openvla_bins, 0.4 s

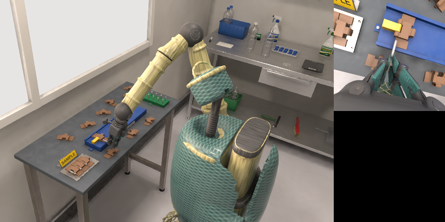R -281 165 1610, -33 70 63, 48 -45 75, 8. Base. Camera 1100, 9 -83 -55

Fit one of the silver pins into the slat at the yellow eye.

127 131 127 129 128 131 0 128 128 128
